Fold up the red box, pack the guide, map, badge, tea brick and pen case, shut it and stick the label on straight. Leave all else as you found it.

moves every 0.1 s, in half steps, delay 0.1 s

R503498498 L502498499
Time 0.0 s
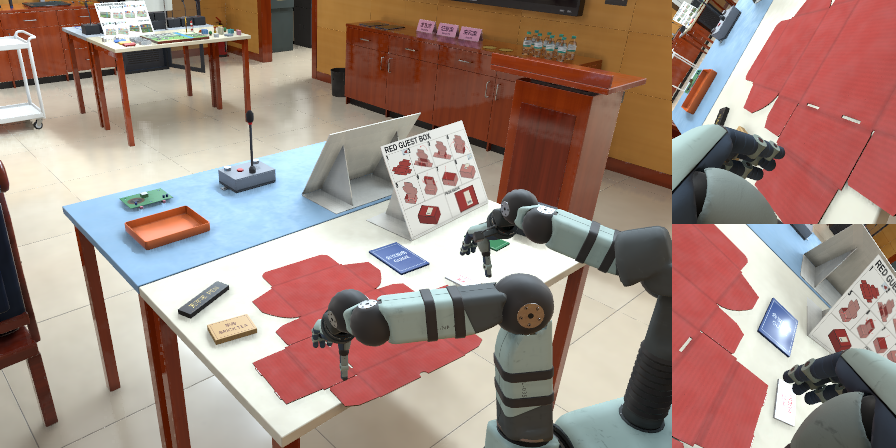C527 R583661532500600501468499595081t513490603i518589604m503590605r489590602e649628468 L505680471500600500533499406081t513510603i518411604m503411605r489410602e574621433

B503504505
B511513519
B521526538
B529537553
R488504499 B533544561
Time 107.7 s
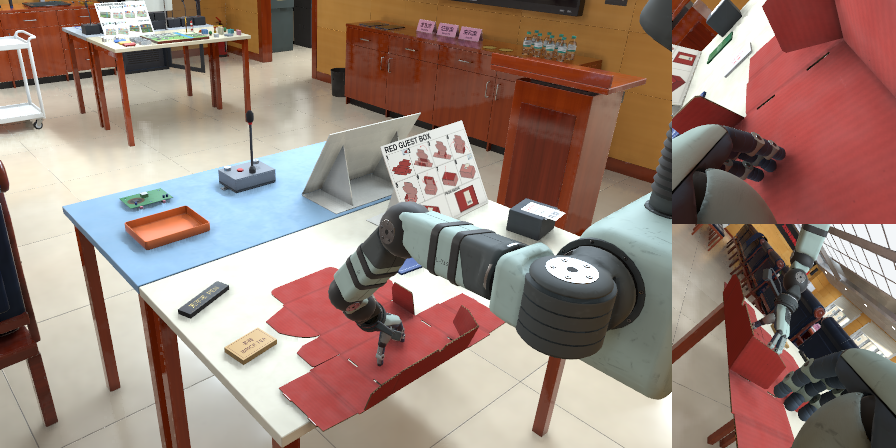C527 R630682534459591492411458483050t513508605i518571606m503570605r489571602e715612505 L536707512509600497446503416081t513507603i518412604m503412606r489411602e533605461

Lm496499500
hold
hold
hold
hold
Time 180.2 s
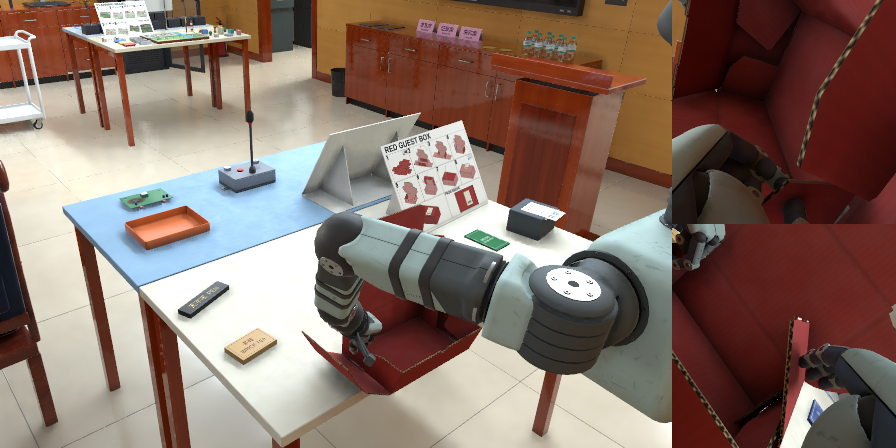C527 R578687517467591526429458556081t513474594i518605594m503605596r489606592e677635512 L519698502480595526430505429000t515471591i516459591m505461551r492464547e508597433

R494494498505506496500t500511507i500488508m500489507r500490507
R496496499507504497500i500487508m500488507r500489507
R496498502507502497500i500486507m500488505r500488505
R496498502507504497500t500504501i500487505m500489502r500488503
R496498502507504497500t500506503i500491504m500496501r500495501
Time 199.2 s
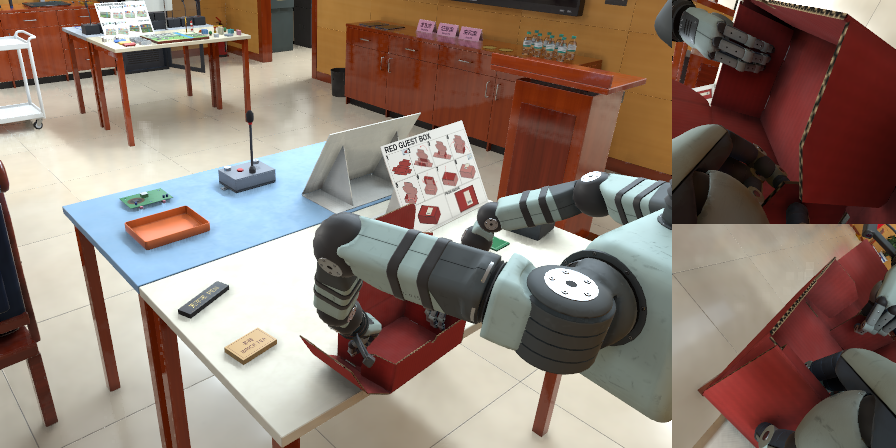C527 R570700531500600500425500433017t514533603i518562605m504563604r490563601e637614521 L519699502480595525430505428004t515475591i516455591m505461551r492464548e508597433

Lt499507499m500501508r500501505
Lm500500507r500500502
Rt501520491i500485496m500494498r500498500 Lt500499500r500501504
Lt500498500i500499500
hold
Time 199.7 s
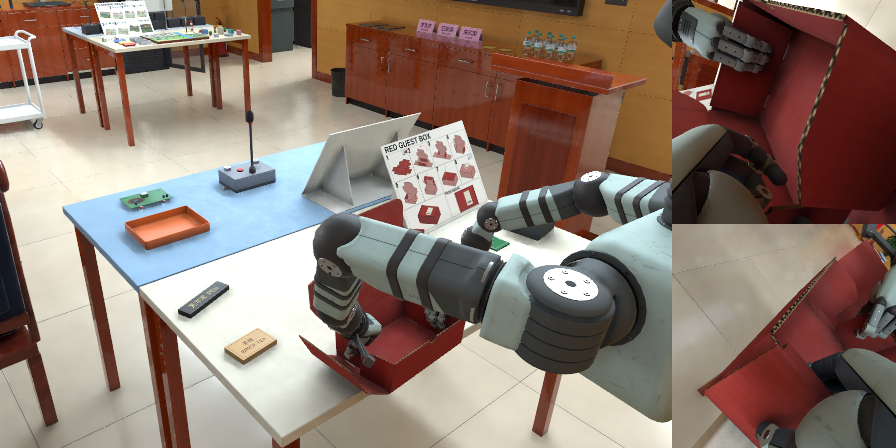C527 R570700531500600500425500433014t513534603i518561605m503562604r490562601e637614521 L519699502480595525430505428018t514484590i514443591m505463562r492466553e508597433

hold
Ri499485496r500497500
hold
L504496498
L507496497
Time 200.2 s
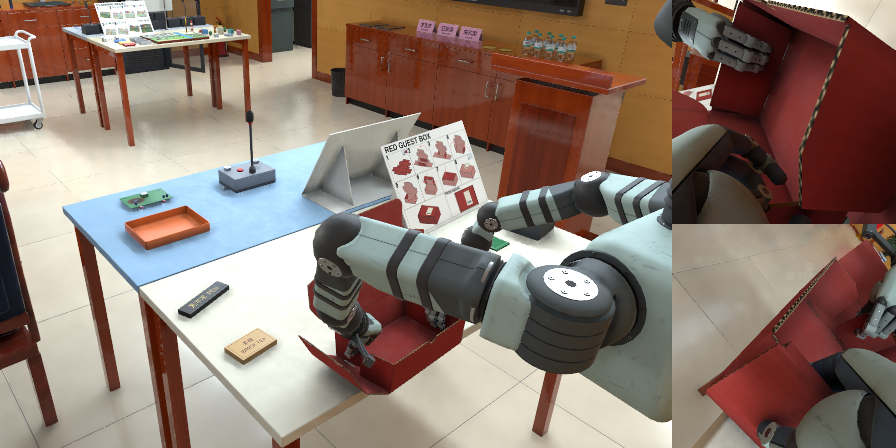C527 R570700531500600500425500434012t513535603i517560605m503561604r489561602e637614521 L519699502480595525430505428017t514482590i514442592m505463562r492466555e508597433

Rt501518492m500494499r500497499
hold
L501498498
hold
Rt501518491i500485495
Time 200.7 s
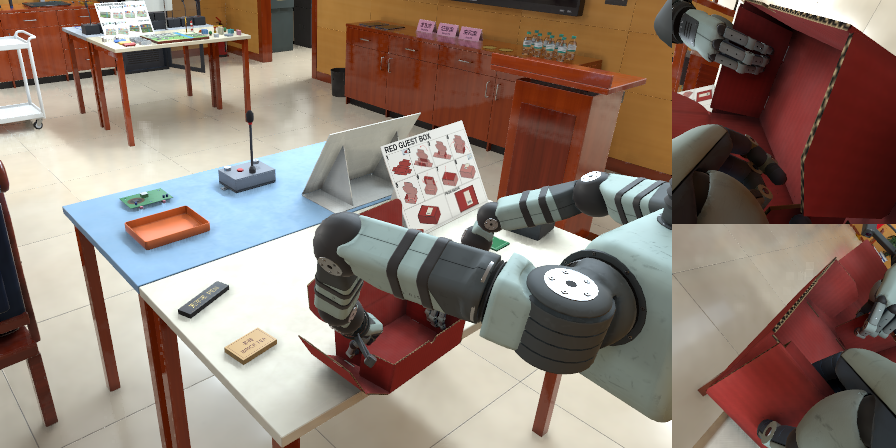C527 R570700531500600500425500434011t513536603i517559605m503560604r489560601e637614521 L520699502480595525430505428017t514482590i514442592m505463562r492466555e508597433

hold
hold
hold
hold
hold
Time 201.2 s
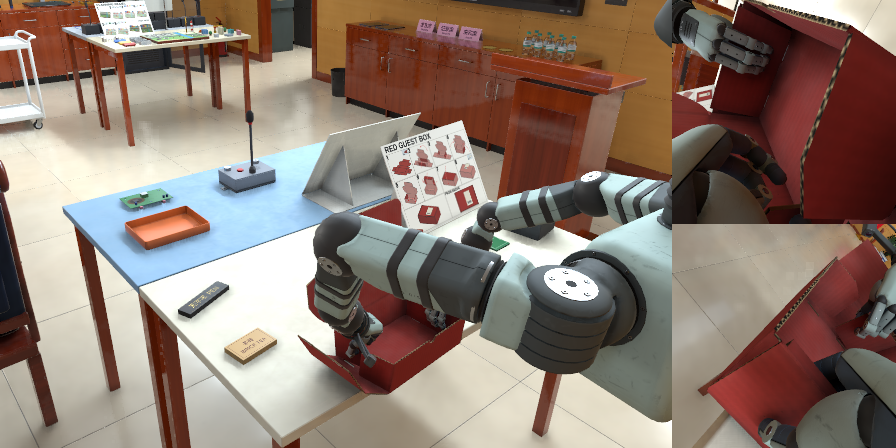C527 R570700531500600500425500434009t513537602i518557604m503559604r489559601e637614521 L520699502480595525430505429017t514482590i514442591m505463562r492466555e508597433

Rt500517492i500487496m501495498r501498500 L501478498
L502458497
L502448497498500499500
L502452497497498498500
L508458499492492490500
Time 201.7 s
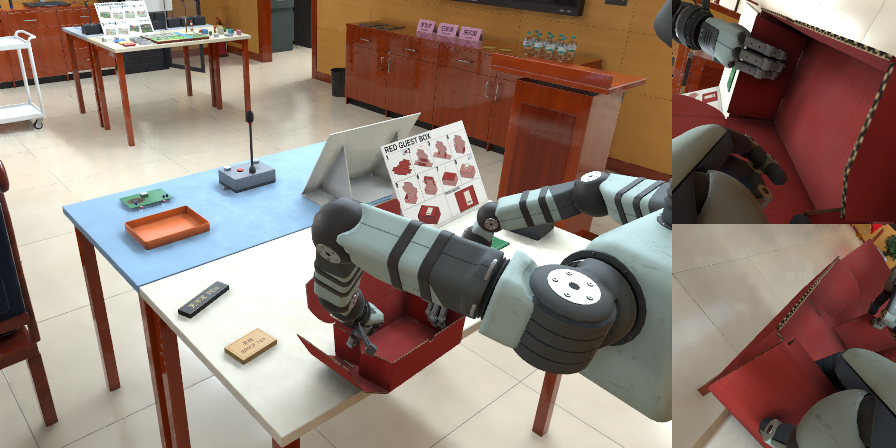C527 R570700531500600500425500434007t513538602i518557604m504558604r490559601e637614521 L520691502481595525430505428017t514482590i514442591m505463562r492466555e507591432

Rt500515493i499486496r500497500 L513464499485486482500t500499500
L516468499482484480500t500498500
L516468499481484479500t501497500
L517470497481484479500
Rm500495499r500497499 L517468497481484479500
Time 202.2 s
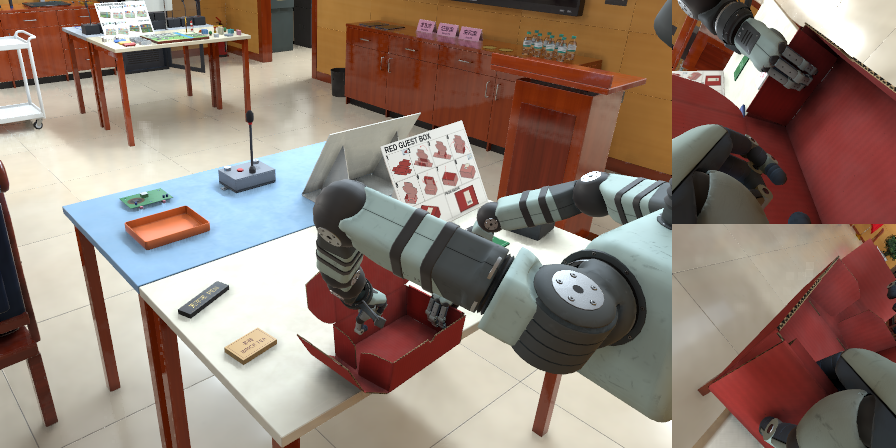C527 R570700531500600500425500434006t513538602i518556604m504557604r490558602e637614521 L524683501494599509441504420015t514480590i514442591m505463562r492466555e508584431

L517470497481482479500t500499500
L514472498482484480500
L508480499489490488500
L504492498496496495500
hold
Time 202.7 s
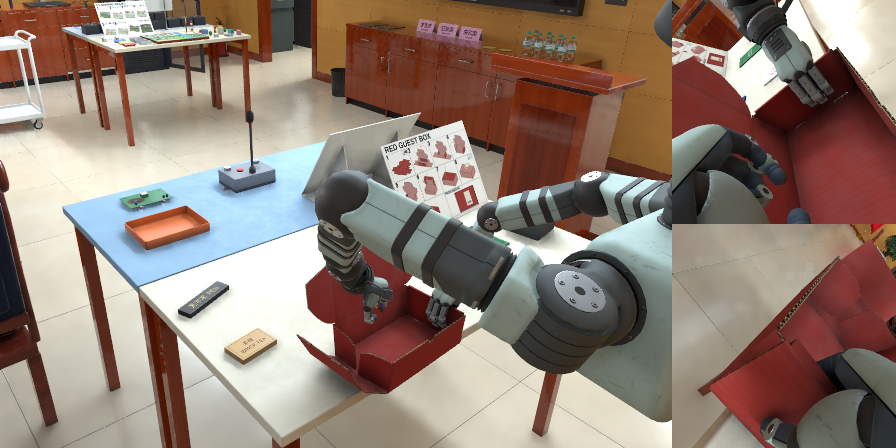C527 R570700531500600500425500434005t513538602i518555604m504556604r490557601e637614521 L527676501508600496452500413013t514479590i514442591m505463562r492466555e508580430

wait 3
Lt500502504i500497505m500500504r500500501
Lt500510511i500487512m499499517r500502511
Lt501523514i501476513m498481535r499491533
Lt501525510i502476508m498454538r497461546
Lt499522503i504481501m499454526r498446536
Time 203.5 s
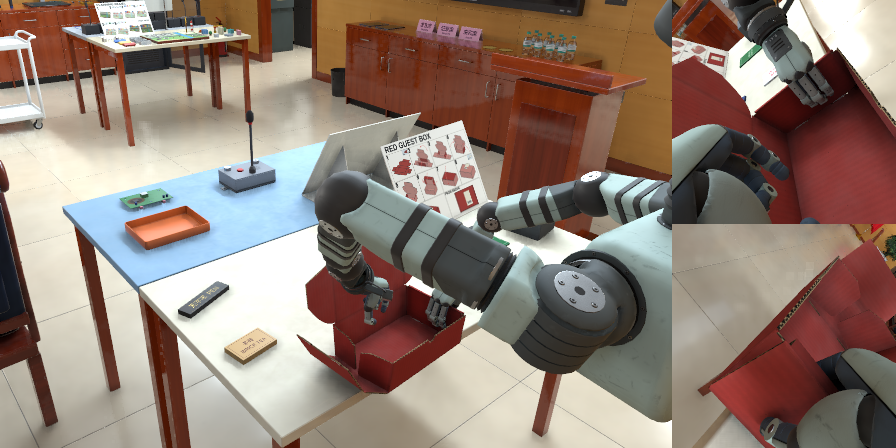C527 R570700531500600500425500434005t513538602i518555604m504556604r490557601e637614521 L527677501509600496452501413029t515488600i514429603m505462580r492468567e508580430

Lt498512499i503491499m500466509r499451516
Lt498507498m500482500r500477501
Lt499503499r500489498
hold
hold
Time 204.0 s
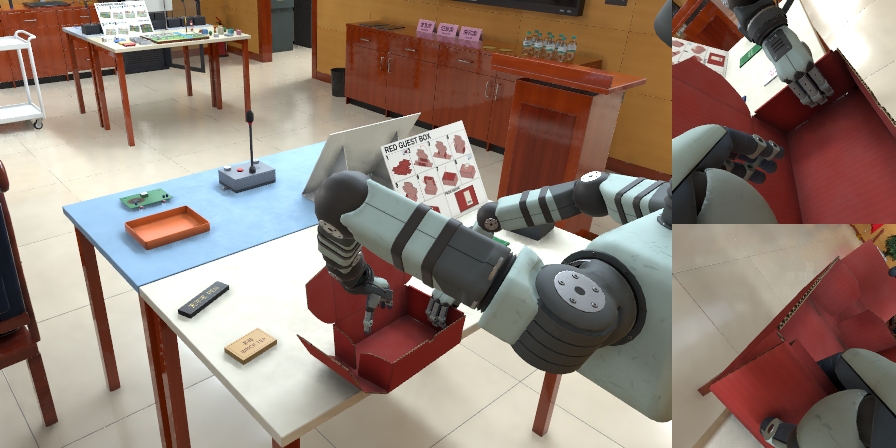C527 R570700531500600500425500434005t513538602i518555604m504556604r490557601e637614521 L527677501509600496452501413081t513510603i518411604m503412605r490414603e508580430

Lr500499500
L505502503t500499500i500502500m500501500r500501500
L522520528
L538544554498500499500i500501500
L539566556
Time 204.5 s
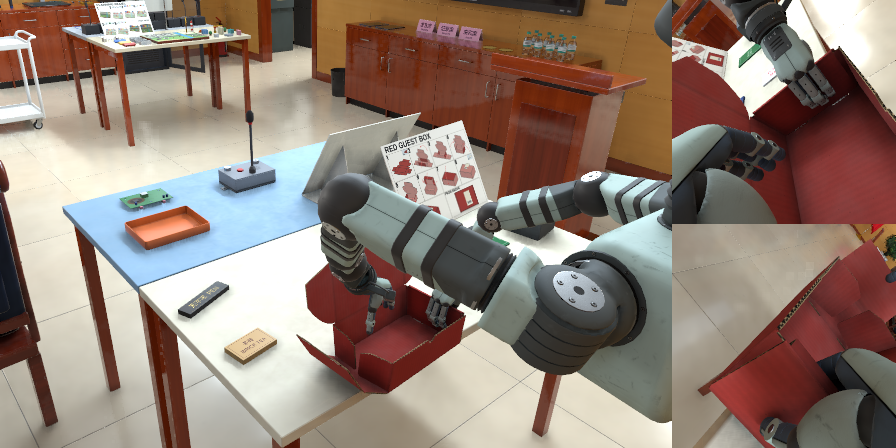C527 R570700531500600500425500434005t513538602i518555604m504556604r490557601e637614521 L530679504509600496451501413081t513510603i518413604m503411605r489411602e509582433

Rt502514494i500487496r500497500 L526578543
L513584524
L506582509
Rt501516493m500496498r500497499 L502570501
L501556498
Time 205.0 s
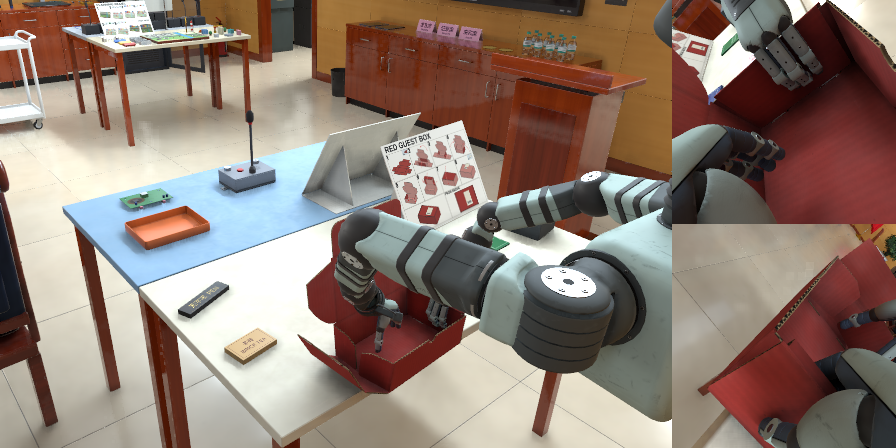C527 R570700531500600500425500434005t513538603i518554604m504556604r490556602e637614521 L535700513509599495452500413081t513510603i518412604m503411605r489411602e517600444

L501542498
L500532497
Rt502517492r500497499 L500518497
L500516493
Lt500499501
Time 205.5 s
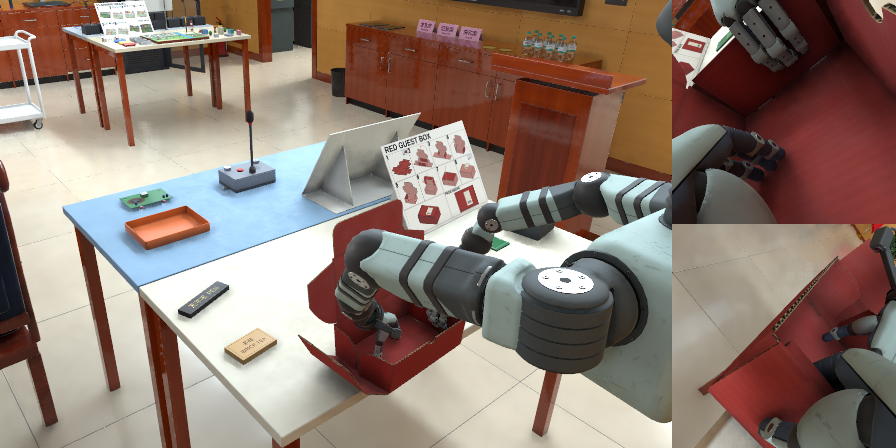C527 R570700531500600501425500434005t513538603i518554604m504556603r490556601e637615521 L535707513510599497451502413081t513510603i518412604m505413604r489411602e519610445

Lm498499502
Lm498498502
Lt499499500m497497502
hold
R500500497 Lt499499500
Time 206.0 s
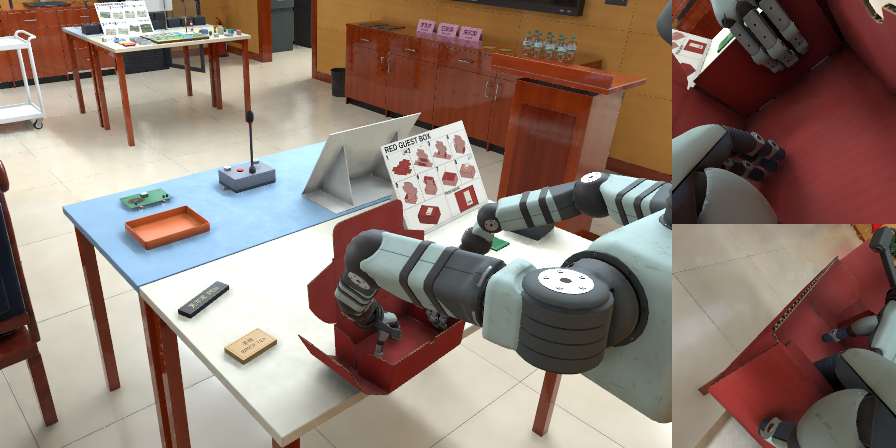C527 R570700531500600500425500434005t513538603i518554604m504556603r490556601e637615521 L535707514510600498451503413081t513510603i518412604m505413605r489411602e519610445

R500504497
R501508498 Lt499498500m497496501
R501512498 Lm497496501
R501514498 L499516494t500498500
R501518498 Lm497496501
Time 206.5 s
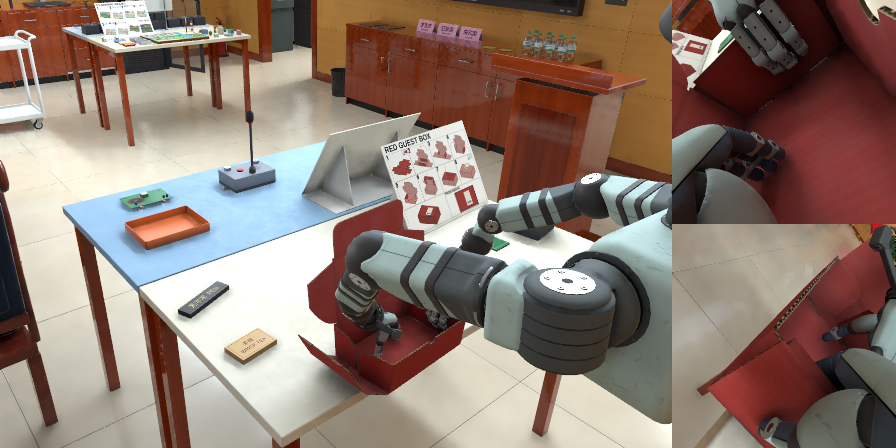C527 R570701531499600500425500434004t513538603i518554604m504555603r490555601e636615520 L535707513510600498451503413081t512509603i518412604m504413605r489411602e519610445

R501518498
Lt501498500
Lt501497500m497496500
Lt501496500
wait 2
Lt501498501
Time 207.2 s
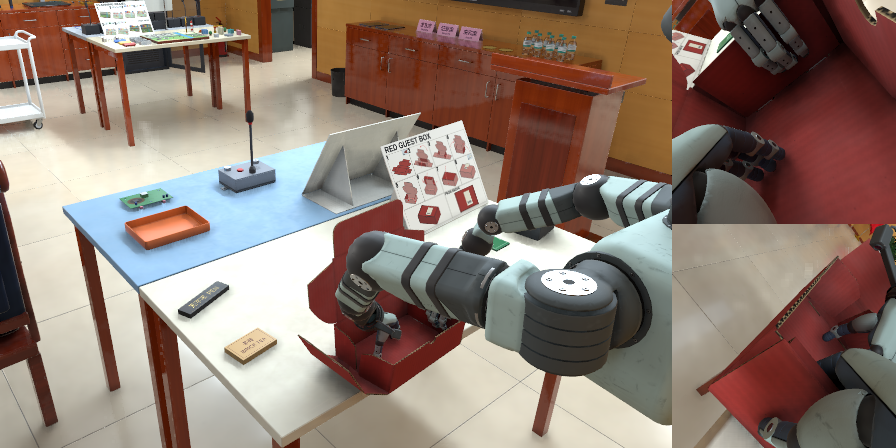C527 R570701531499600500425500434004t513538603i518554604m504555603r490555601e636616520 L535707513509600498451503413081t513507603i518412604m503412605r489411602e519610445

hold
Ri499487495m500497500r501497499
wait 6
Lt501498500
hold
hold
hold
Lm497497500
hold
hold
hold
hold
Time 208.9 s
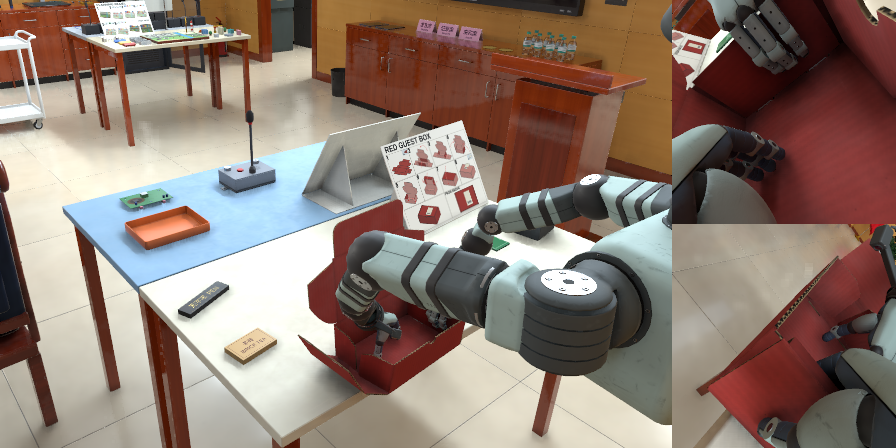C527 R570701531499600500425500434004t514537603i518553604m504555603r491555601e636616520 L535707513509600497451502413081t513507603i518412604m503412605r489411602e519610445

hold
hold
Lt502498501
Lm498497500
hold
hold
hold
hold
hold
hold
hold
Lt501498500
Lm498498501
hold
hold
hold
hold
hold
hold
hold
Lm498499501
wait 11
Rt501518492m500498500r500496498 Lm499499502
hold
hold
